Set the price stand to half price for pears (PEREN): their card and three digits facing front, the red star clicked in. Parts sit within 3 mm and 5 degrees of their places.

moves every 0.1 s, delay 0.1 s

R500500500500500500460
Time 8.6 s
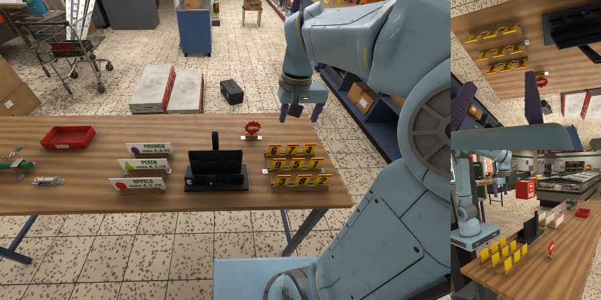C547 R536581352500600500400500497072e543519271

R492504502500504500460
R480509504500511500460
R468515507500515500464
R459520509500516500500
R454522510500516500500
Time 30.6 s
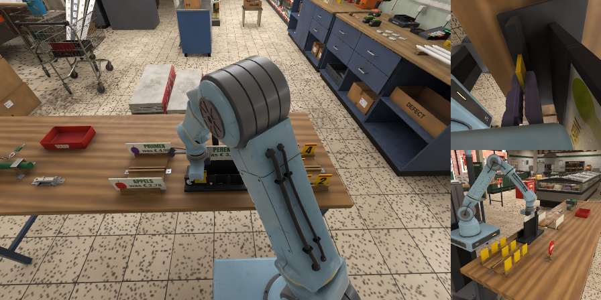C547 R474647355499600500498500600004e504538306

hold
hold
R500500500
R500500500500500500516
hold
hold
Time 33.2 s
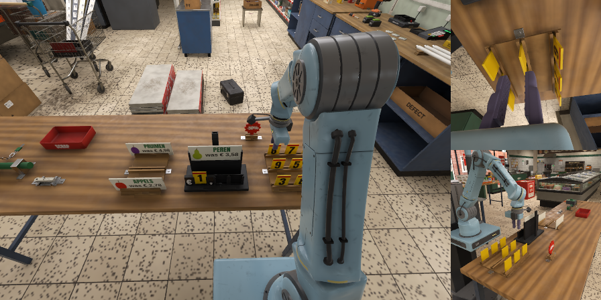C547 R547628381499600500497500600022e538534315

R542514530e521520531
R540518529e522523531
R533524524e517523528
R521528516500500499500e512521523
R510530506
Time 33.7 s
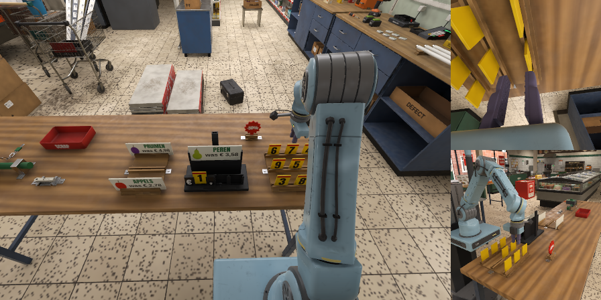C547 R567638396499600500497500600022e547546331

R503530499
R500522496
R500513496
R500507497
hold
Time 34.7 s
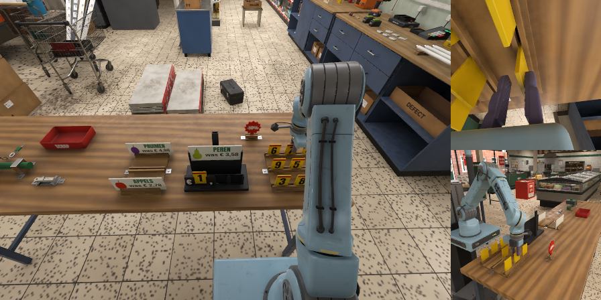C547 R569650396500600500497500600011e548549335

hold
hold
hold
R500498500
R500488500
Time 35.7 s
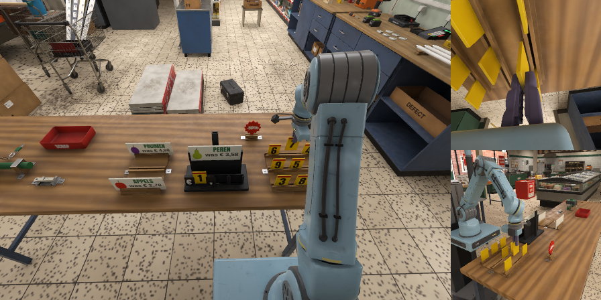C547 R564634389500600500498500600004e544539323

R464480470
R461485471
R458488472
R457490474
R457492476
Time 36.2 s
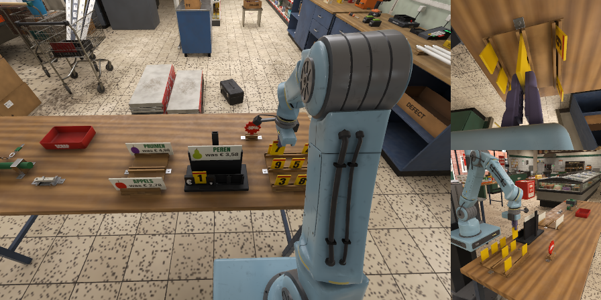C547 R542626373500600500497500600004e536529306

R455494477
R454496479
R453498480
R452500483
R452502485
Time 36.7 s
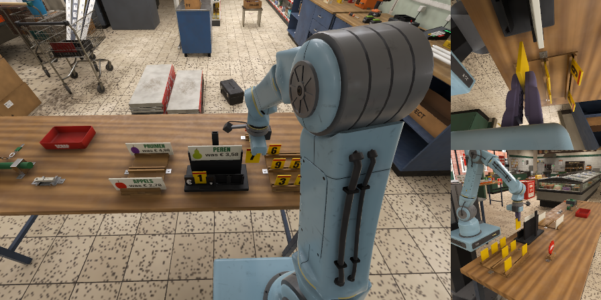C547 R517624361500600500498500600004e529526296

R453506488
R457509490
R464513493
R474515496
R485515498
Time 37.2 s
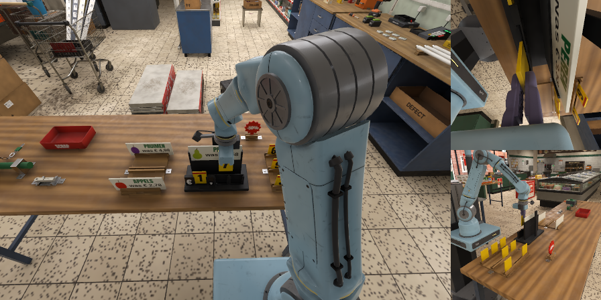C547 R496630356500600500498500600004e520528298

R493512500
R498507500
hold
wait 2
R500501499
R501503499501500500500
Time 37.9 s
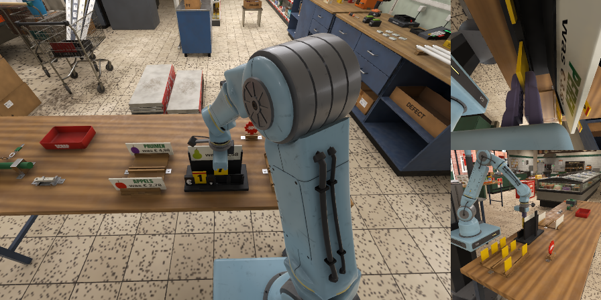C547 R494633356500600500497500600004e518529299

R500505500
R500505500
R500505500
R500504500
R500502500
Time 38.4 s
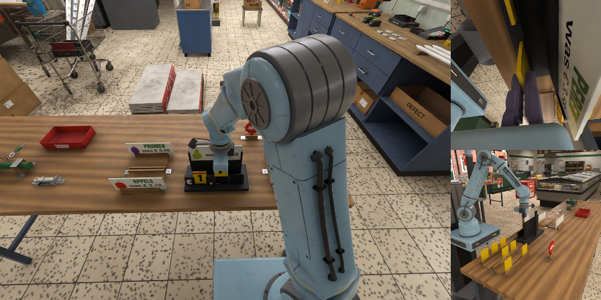C547 R494635356500600500497500600004e517530300

hold
hold
R500509500
R500519500
R500523500
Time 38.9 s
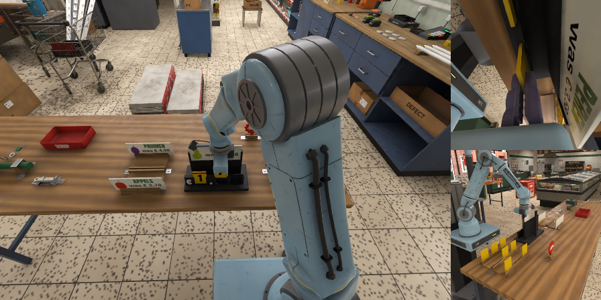C547 R494640356500600500497500600004e516531302

R500521500
R500516500
R500510500
R501504500
hold
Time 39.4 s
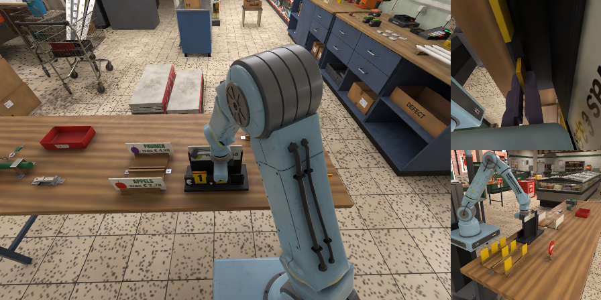C547 R494647356500600501497499600004e513534307

hold
R500501500500500500516
hold
hold
hold
R500497500
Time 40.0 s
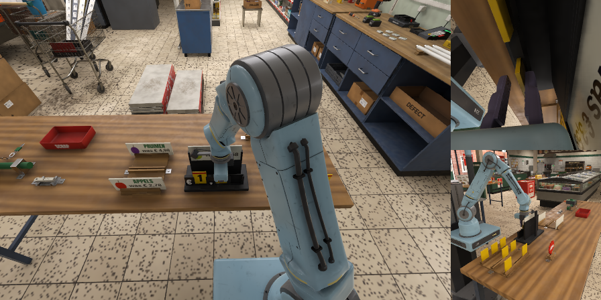C547 R494647356500600501497499600022e513534307

R500487501
R503475501
R513470497
R525471494
R539476500
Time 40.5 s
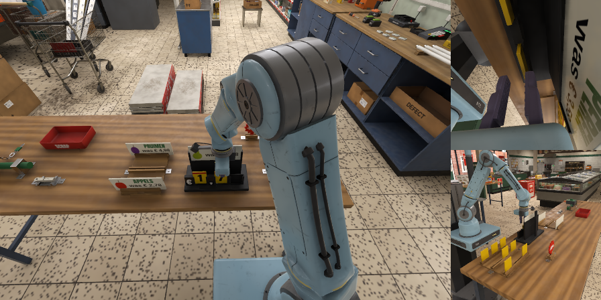C547 R498637355500600501497499600022e520528299

R548483510
R551491518
R551495522
R551499524
R550504524
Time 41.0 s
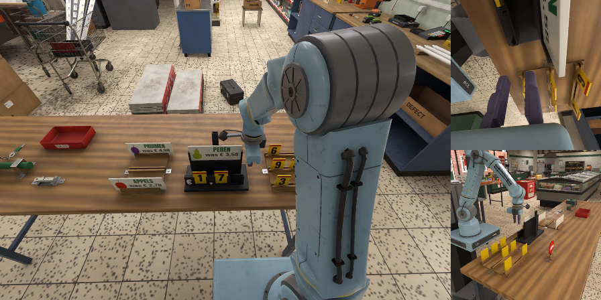C547 R524630363500600501497499600022e531527302

R548509525
R547513525
R538520519
R529526512500501500500
R515530505
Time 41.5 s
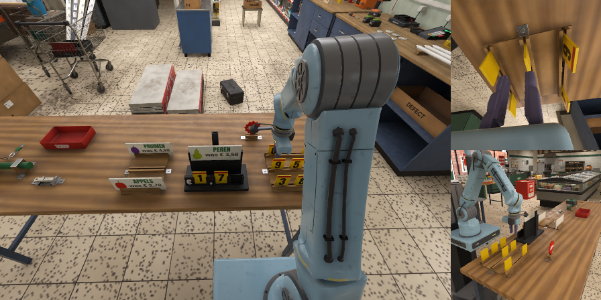C547 R548637375500600500498500600022e538534316

R505531499500500500500
R500524496
R500515496
R500507497
hold
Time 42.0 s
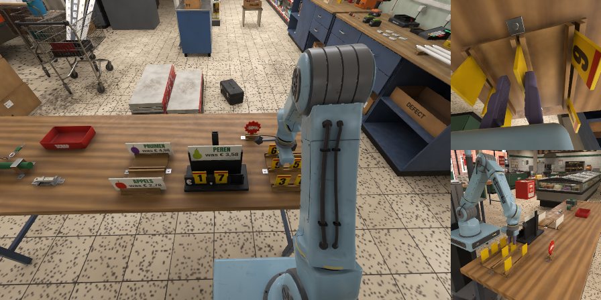C547 R551650375500600500498500600022e539538322

hold
hold
R499500500500500500478
hold
hold
hold
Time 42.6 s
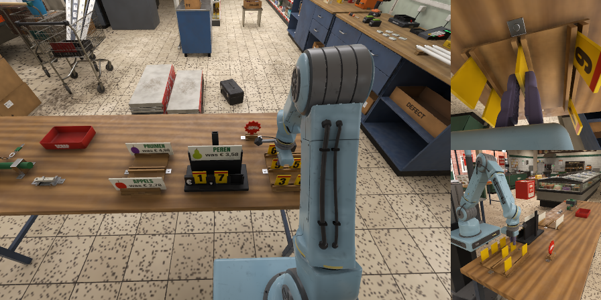C547 R550650375500600500498500600004e539538322

hold
hold
R500493500
R500480500
R495469498
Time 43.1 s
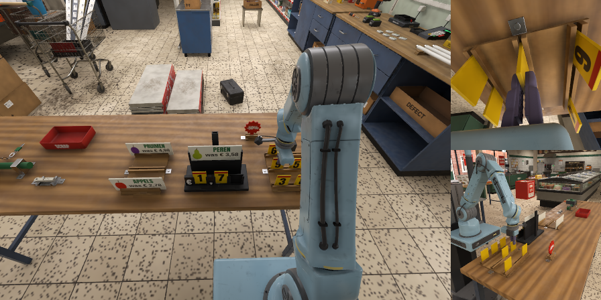C547 R550646375500600500498500600004e539536319

R486464494e497483474
R473465489
R464470484
R458477482
R454481480
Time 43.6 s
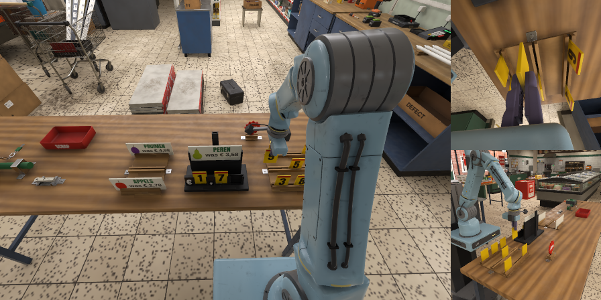C547 R535629368500600500498500600004e534528304

R453489480
R453497481
R458505483
R465511486
R476514492
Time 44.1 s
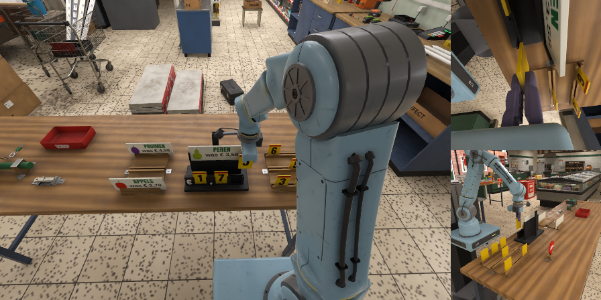C547 R512629358500600500498500600004e527526297

R487515496
R494510498
R498504499
hold
hold
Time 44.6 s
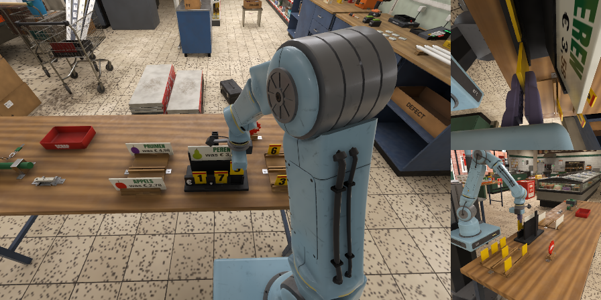C547 R508633356500600500498500600004e524527299

hold
R500501500500499500500
R500503500
R500504500
R500505500
R500505500
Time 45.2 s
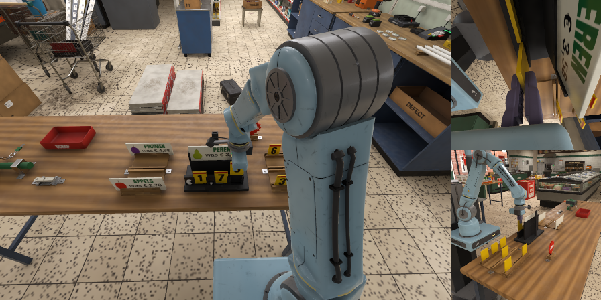C547 R508635357500600500497500600004e524528300

R500505500
hold
hold
R500502500
R500509500
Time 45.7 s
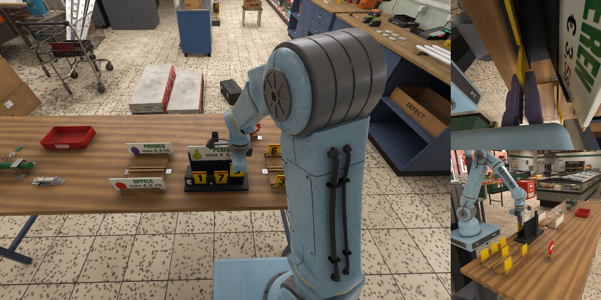C547 R508636357499600500497500600004e524528301

R500518500
R500522500
R501521500
R501516500
R501510500
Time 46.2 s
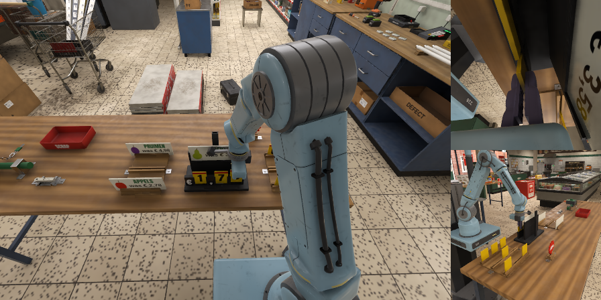C547 R508646357499600500497500600004e521532307

R500504500
hold
hold
R501500500500500500516
hold
hold
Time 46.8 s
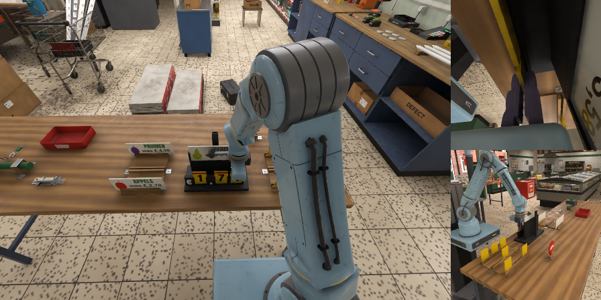C547 R508647356500600500497500600008e521532308

hold
hold
hold
R499493501
R499479503
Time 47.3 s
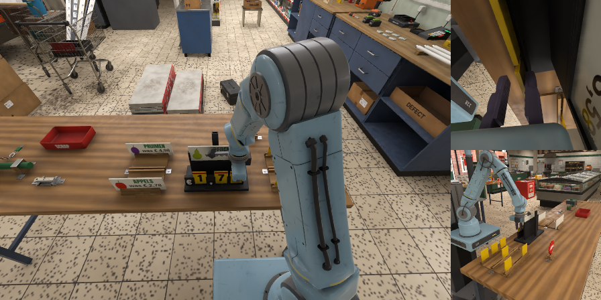C547 R508646357500600500497500600022e521532307

R500464504
R502454504
R503448508
R506449515
R510458526
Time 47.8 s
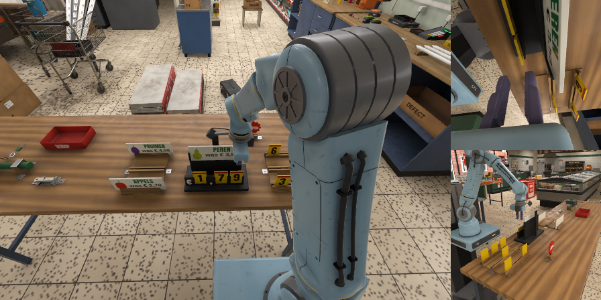C547 R510621361499600500497500600022e527525295

R513474536
R516490545
R518505549
R518513551
R518516552
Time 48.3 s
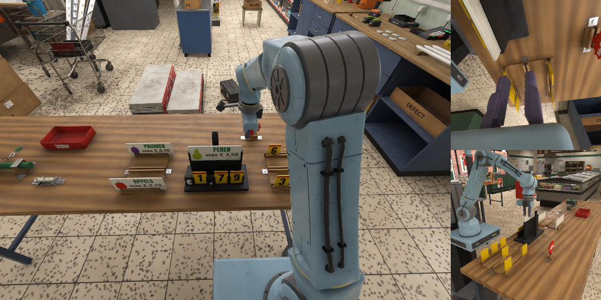C547 R518617385499600500497500600022e527533311

R516515551
R515513552
R514512554
R512512553
R511517551
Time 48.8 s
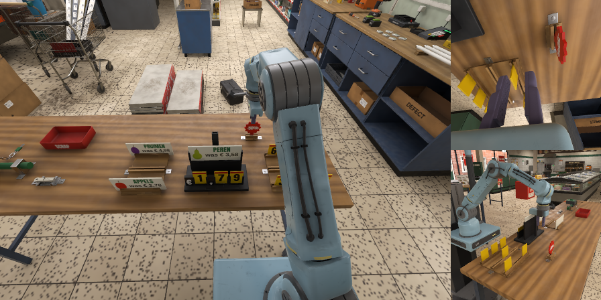C547 R526623414499600500497500600022e528552336

R510526545
R508534531
R504540515
R501539503
R500535499
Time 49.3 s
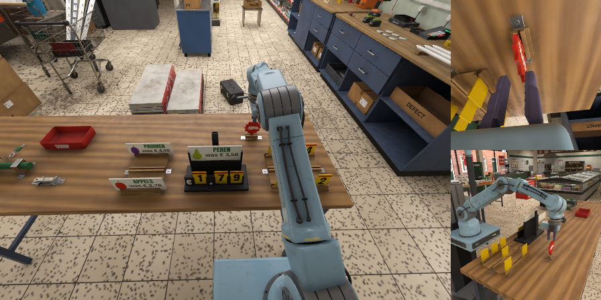C547 R529641428499600500497500600022e530570349

R500530498
R499519497
R499510496
R500504498
hold
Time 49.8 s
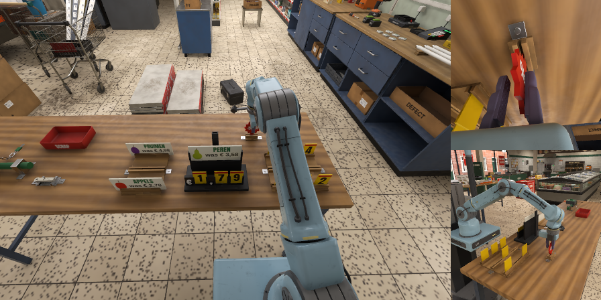C547 R529651427499600500497500600022e529572350

hold
R500500500500500500478
hold
hold
hold
hold
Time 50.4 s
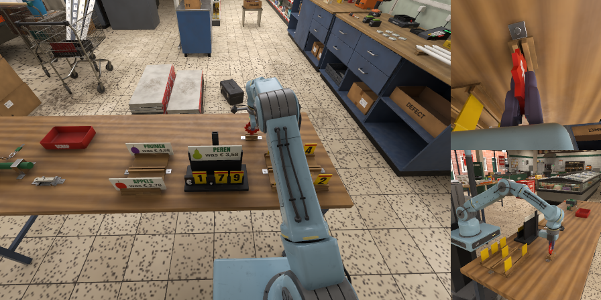C547 R529651427499600500497500600004e530572350

hold
R500493500
R500481500
R497469496
R491460490
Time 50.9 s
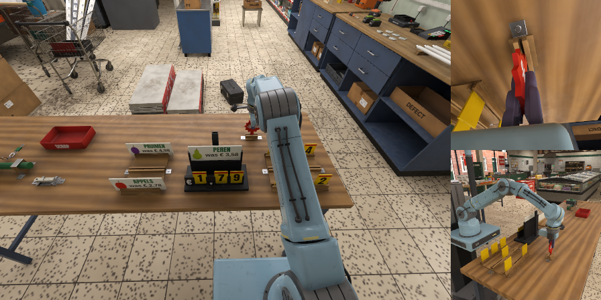C547 R529646426499600500497500600004e529568348

R485458482e495470479
R480460476e493468476
R478463474e491469474
R476464473
R475464471
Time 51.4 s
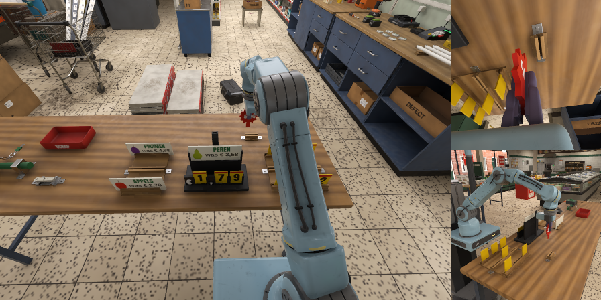C547 R519624415499600500497500600004e525551334

R475465471
R475466470
R475468470
R475468470
R473468469
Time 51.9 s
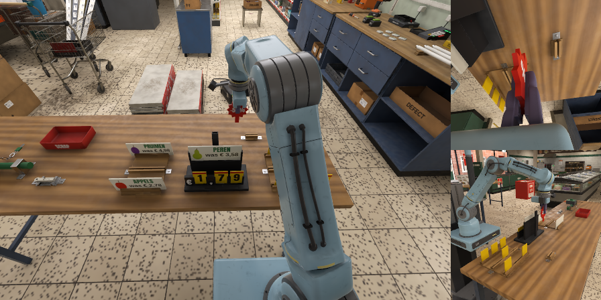C547 R506605398499600500497500600004e521538318

R472473468
R472481468
R475491471
R478502475
R485510483
